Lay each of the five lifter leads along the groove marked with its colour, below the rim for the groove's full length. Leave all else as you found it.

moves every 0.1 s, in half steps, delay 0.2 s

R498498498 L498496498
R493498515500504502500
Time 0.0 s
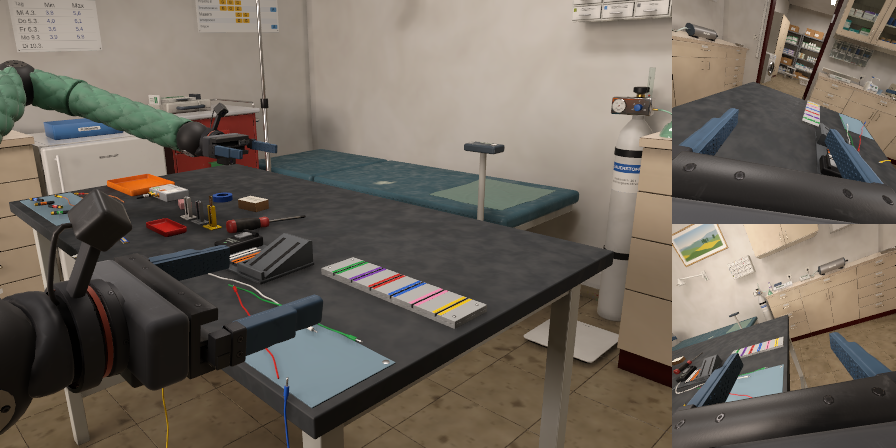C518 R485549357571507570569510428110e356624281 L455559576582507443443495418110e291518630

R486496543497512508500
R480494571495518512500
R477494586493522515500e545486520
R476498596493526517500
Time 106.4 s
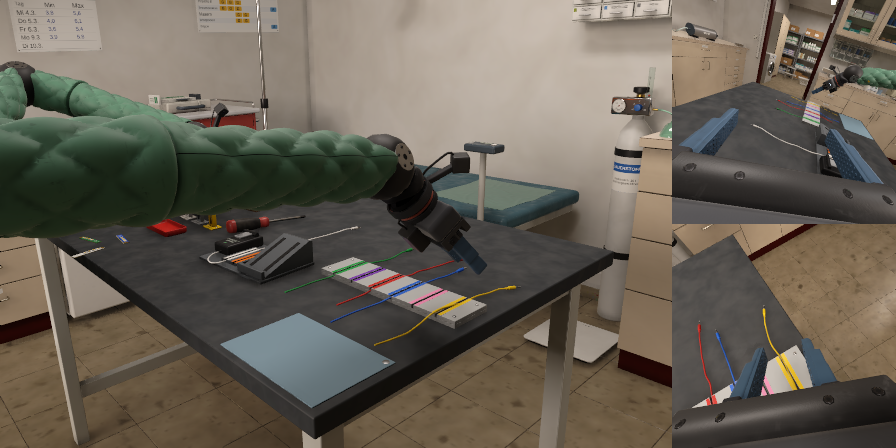C518 R549582449563574524536500407045e422524349 L455559576582507443443495418110e291518630

hold
hold
hold
R499512508500500500460
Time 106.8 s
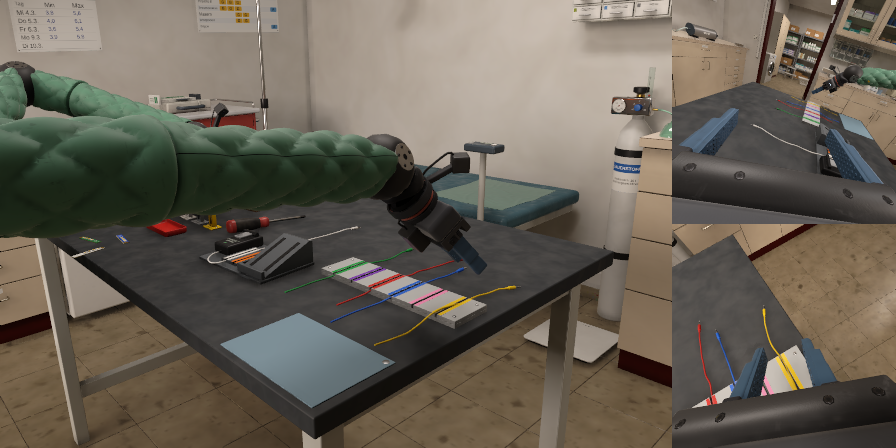C518 R549582449563574524536500407045e422524349 L455559576582507443443495418110e291518630

R501532518500500500460
R500552526500500500460e517532540
R500558526500500500468
R497550518 L496496498
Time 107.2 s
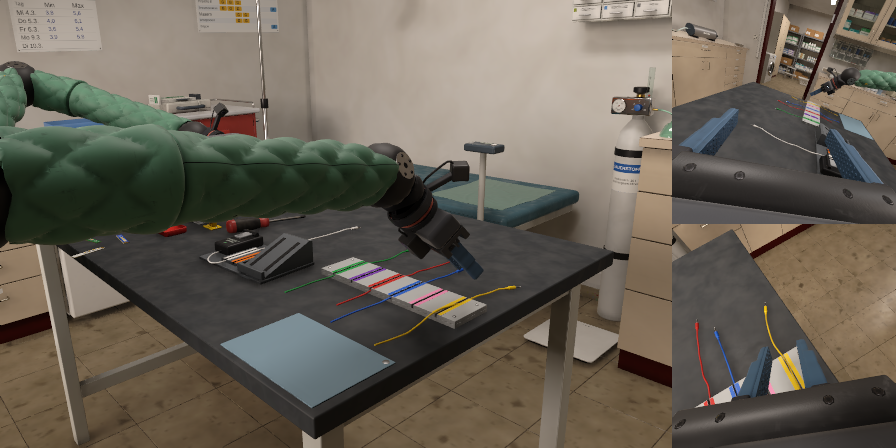C518 R550589452563574524536500407011e424527352 L455559576582507443443495418110e291518630

R492534499
R485514485
R480502478
R478498474
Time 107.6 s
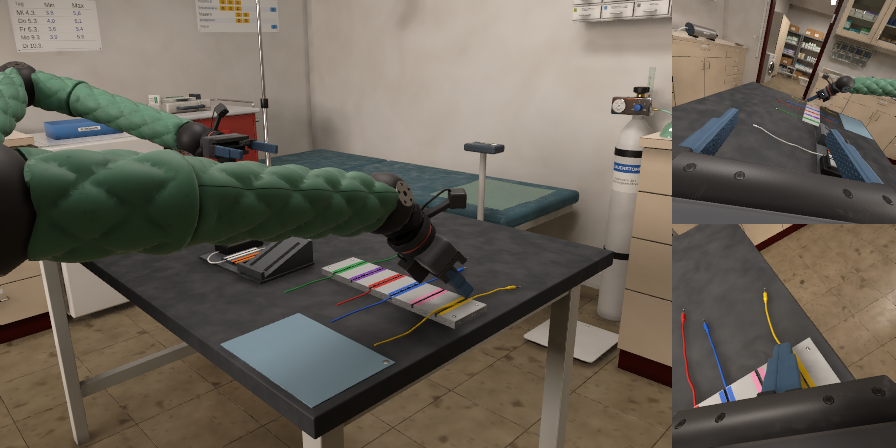C518 R549597454563574524536500407000e425530354 L455559576582507443443495418110e291518630

R476498474
R476498472
R478498472
R476498474 L498496498
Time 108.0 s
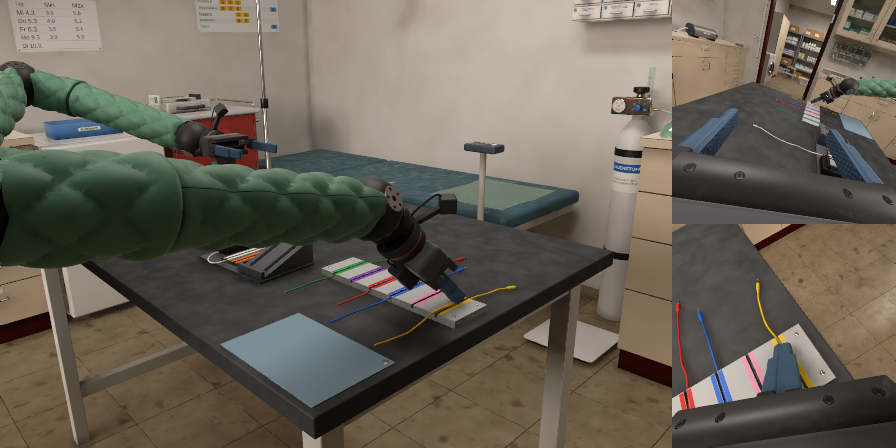C518 R544597448563574524536500407000e423529346 L455559576582507443443495418110e290518630

R476498472
R476498472500500502500e493496483
R476498472
R476500474
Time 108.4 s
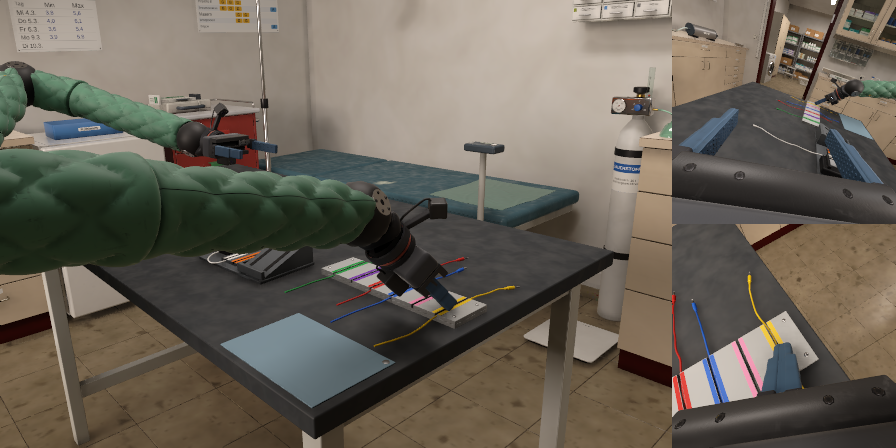C518 R541597444563574524536500407000e421527341 L455559576582507443443495418110e291518630

R478498478
R483496483
R487490487500502502500
R488476503500512498500
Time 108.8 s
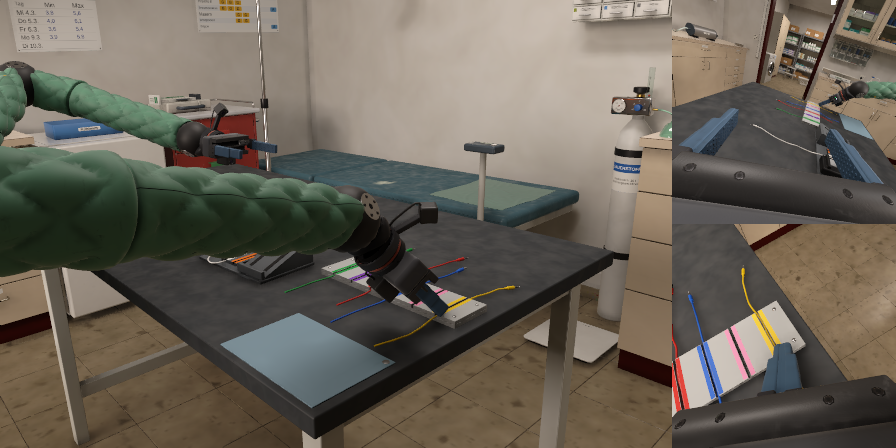C518 R536597439563574525536500407000e418525336 L455559576582507443443495418110e290518630

R485468515500522498500
R478476524498530498500
R478488524498536498500
R478494524498540496500e515482565
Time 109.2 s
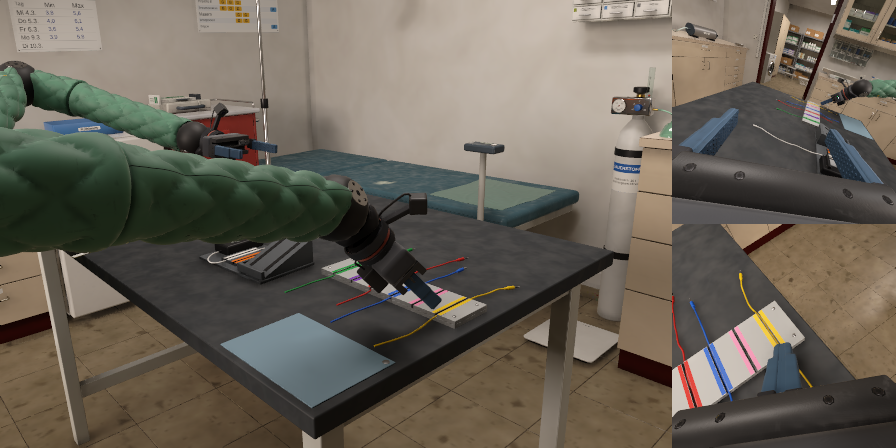C518 R534593441566573518526500403000e417522336 L455559576582507443443495418110e290518630

R478496522498540496500e514484569
R476494522498538496500e514488571
R474494522500540498500e514494571
R476494522500540498500
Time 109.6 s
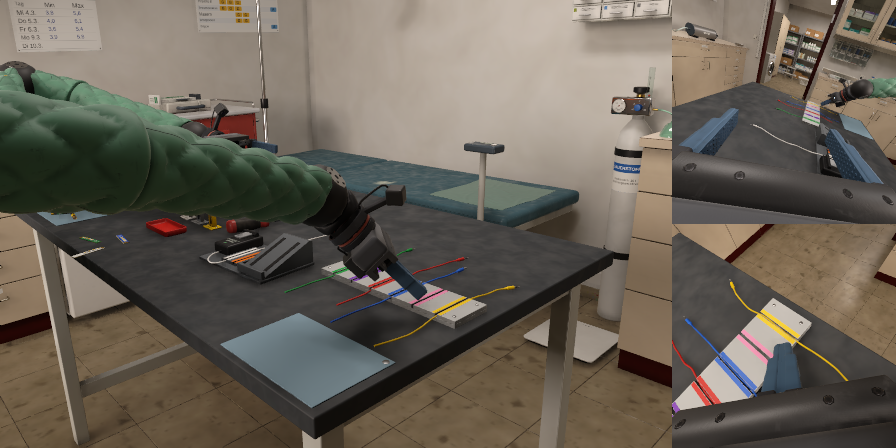C518 R529593446570572496495499400000e420515350 L455559576582507443443495418110e291518630

R476494524498538496500 L498496498
R476494524498538496500
R476494522498540496500
R476494522498540498500
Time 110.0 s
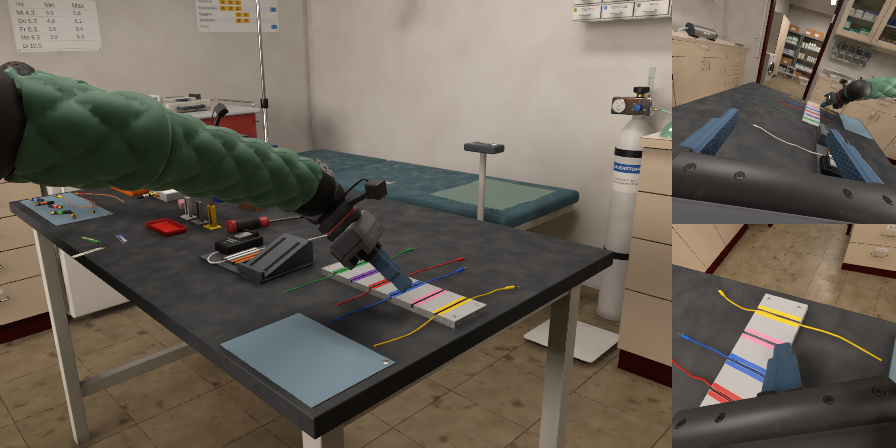C518 R524592452567570476468499405000e422514363 L455559576582507443443495418110e291518630

R474496524498540498500
R474494524498540496500
R474494522498538496500e507516583
R474494524500536496500e505516581
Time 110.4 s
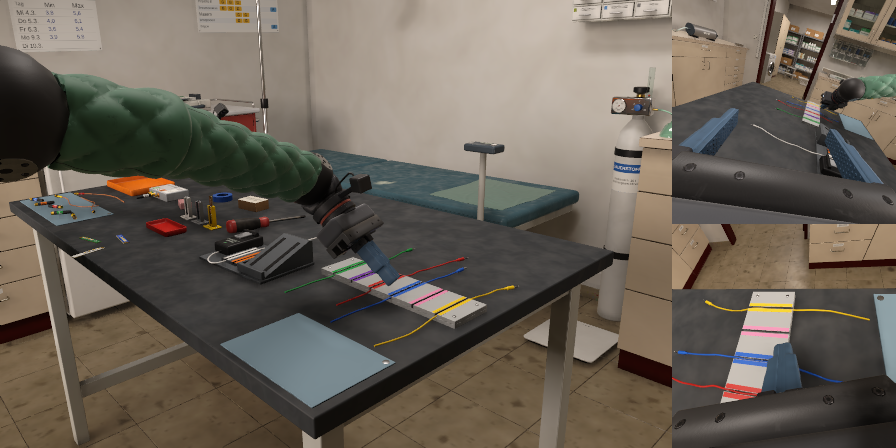C518 R520592456560569459445499417000e423514374 L455559576582507443443495418110e291518630

R476494522500534498500
R485496513500522498500
hold
hold
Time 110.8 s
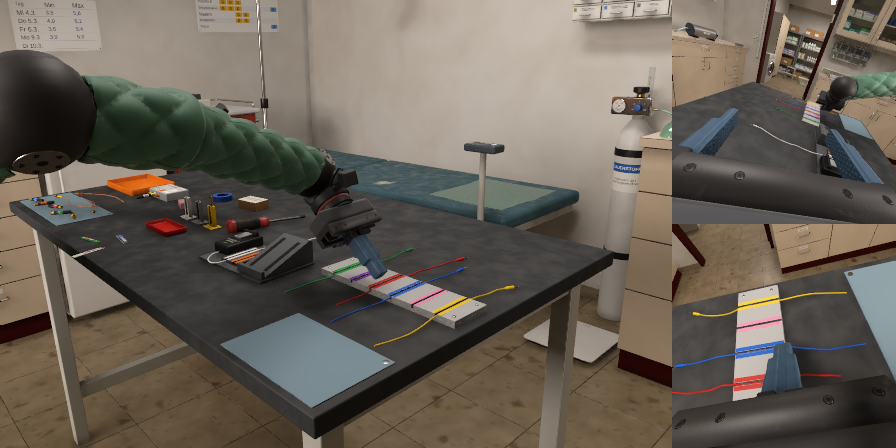C518 R516591462549567445425500434000e424516389 L455559576582507443443495418110e291518630

hold
hold
hold
hold
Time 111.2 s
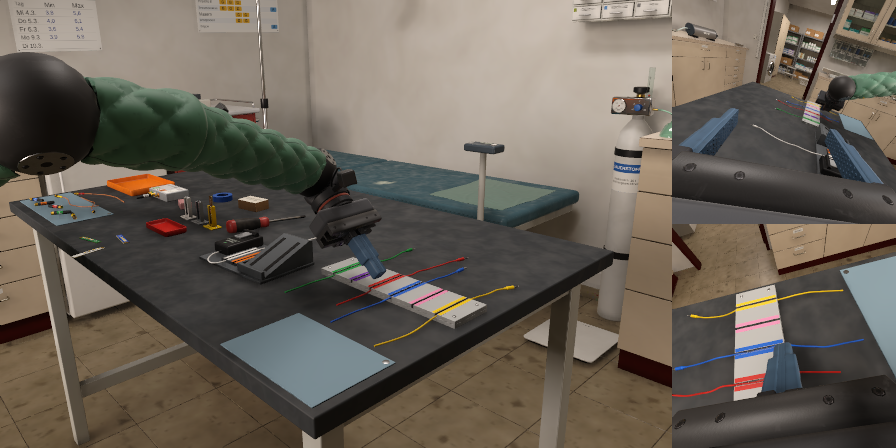C518 R516591461549567445425500434000e424516389 L455559576582507443443495418110e291518630

R500498500
hold
hold
hold
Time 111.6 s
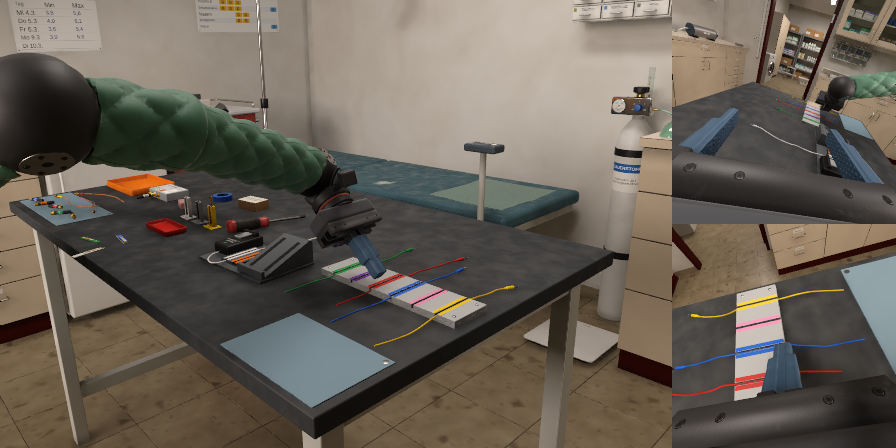C518 R516592462549567445425500434000e424516389 L455559576582507443443495418110e291518630

hold
hold
hold
hold
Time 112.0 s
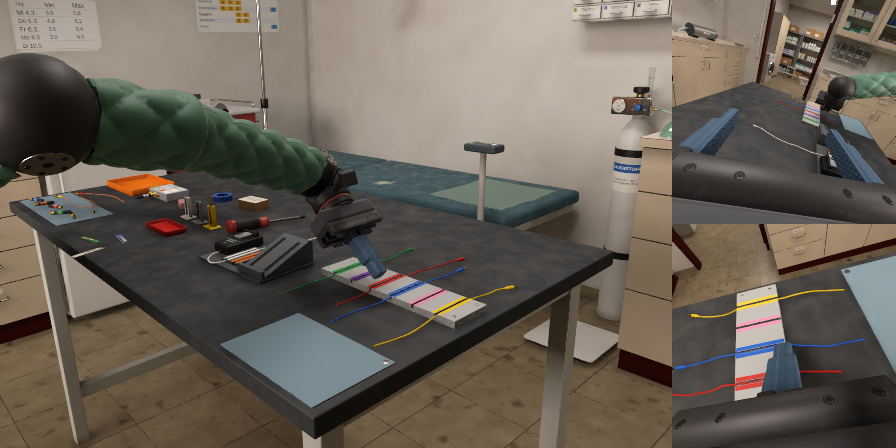C518 R516592462549567445425500434000e424516389 L455559576582507443443495418110e291518630

hold
R483488513498498498540
R467478529496494496540
R452468550495490494540
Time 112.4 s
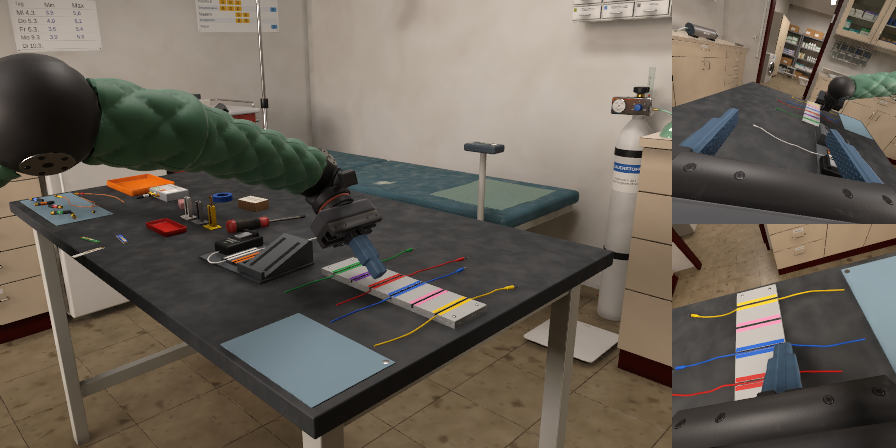C518 R515591463550567444425500434000e424516389 L455559576582507443443495418110e291518630

R443462559493488493540
R438460565493486493540
R436458569493486491540
R436458569493486491540
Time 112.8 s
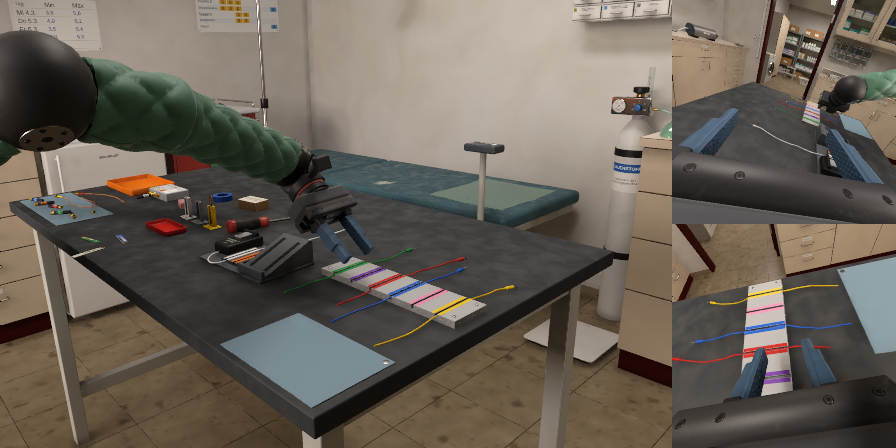C518 R505584475557561446431500427064e421509396 L455559576582507443443495418110e291518630

R434460569493486491526
R436460565493486491500
R439460563493486491500
R447466554495488494500
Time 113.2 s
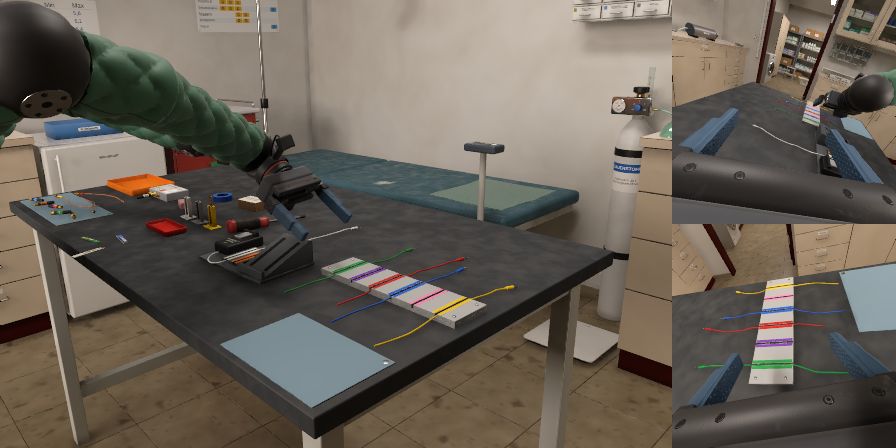C518 R492576490567555449439500421110e417502404 L455559576582507443443495418110e291518630

R461474539497492494500
R478486520
R491494507
hold
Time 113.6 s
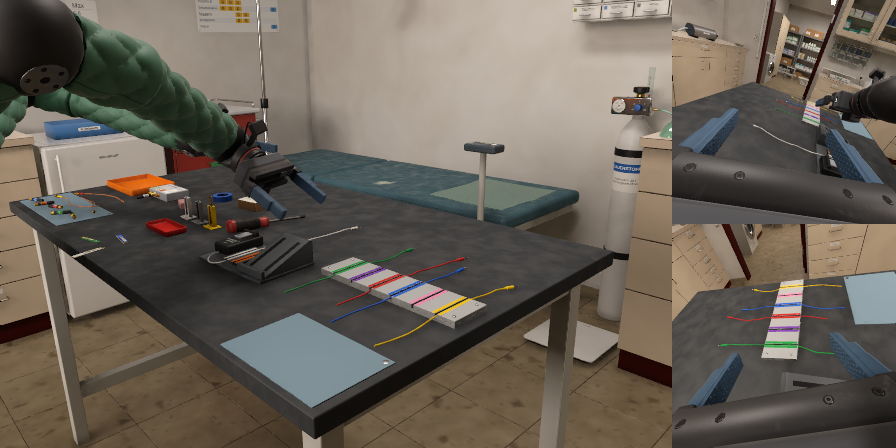C518 R484572498572550452444500417110e414498409 L455559576582507443443495418110e291518630

hold
hold
R496496498
hold
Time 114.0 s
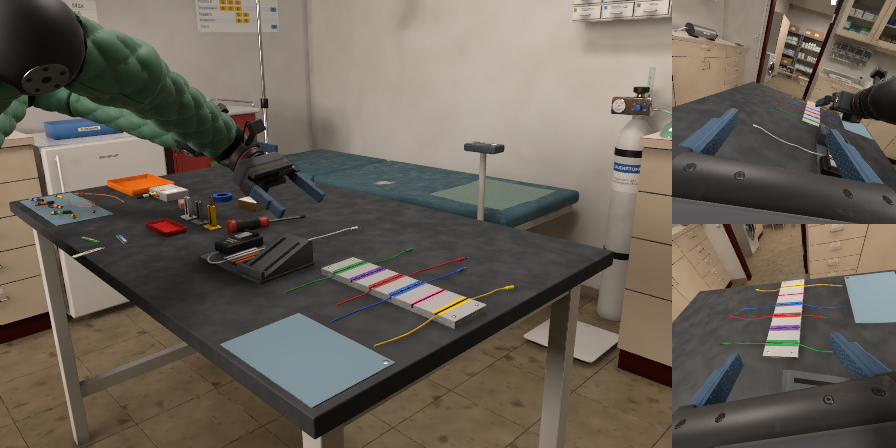C518 R484572499572550452444500417110e414498410 L455559576582507443443495418110e291518630

R496496496
Re499504514
hold
hold
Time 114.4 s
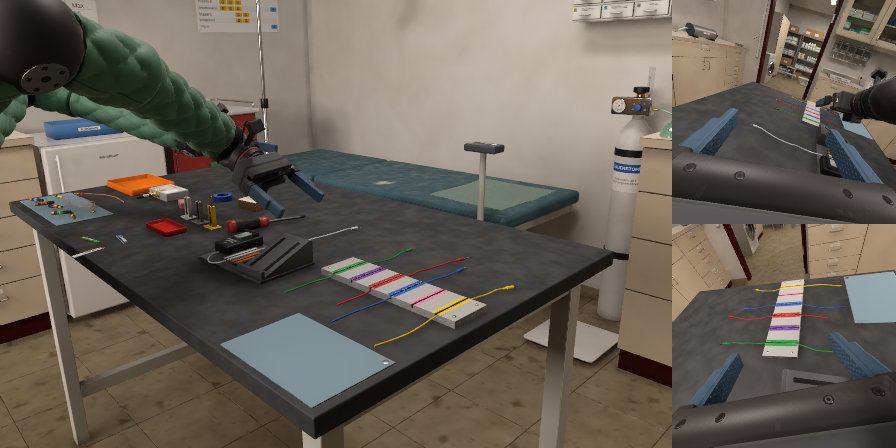C518 R484572499572550452444500417110e414498410 L455559576582507443443495418110e291518630

hold
hold
hold
hold
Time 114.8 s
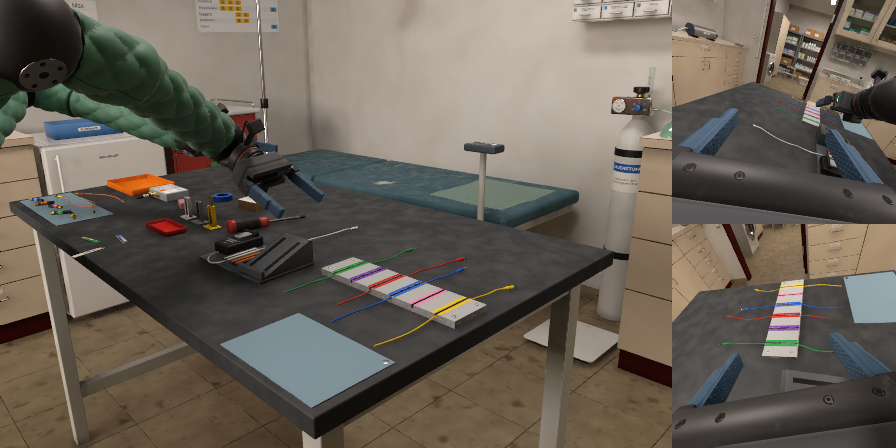C518 R484572499572550452444500417110e413497410 L455559576582507443443495418110e291518630

hold
hold
hold
hold
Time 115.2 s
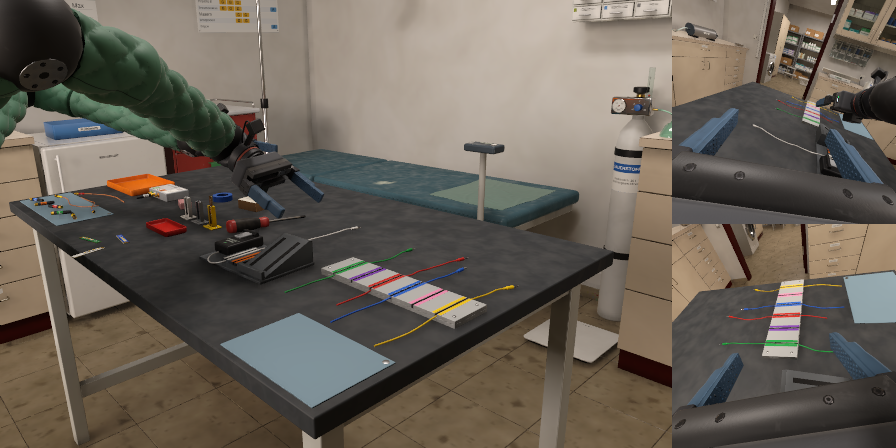C518 R484572499572550452444500417110e413497410 L455559576582507443443495418110e291518630

hold
hold
hold
hold
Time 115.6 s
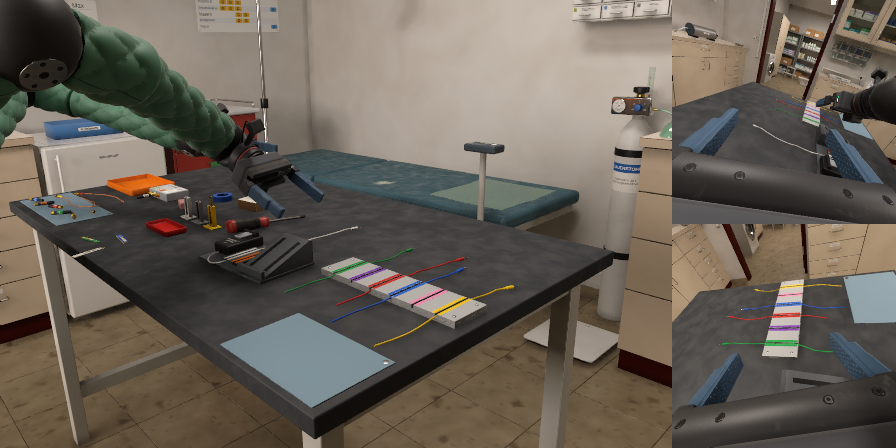C518 R484572499572550452444500417110e413497410 L455559576582507443443495418110e291518630

hold
hold
hold
hold
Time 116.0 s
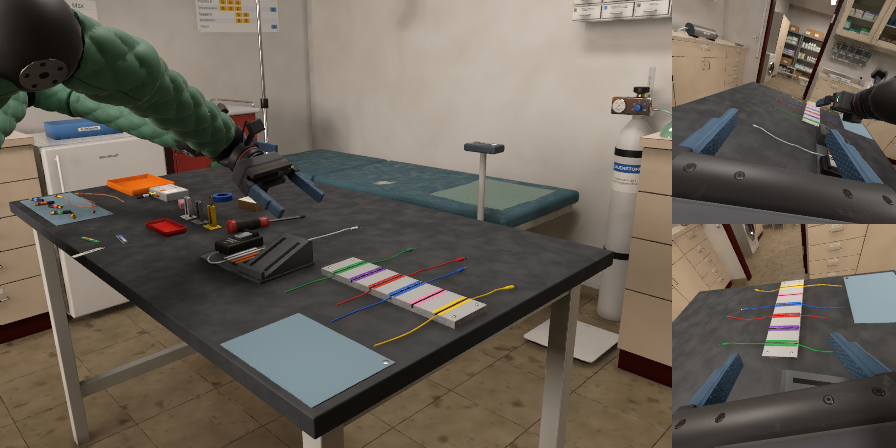C518 R484572499572550452444500417110e413497410 L455559576582507443443495418110e291518630

done
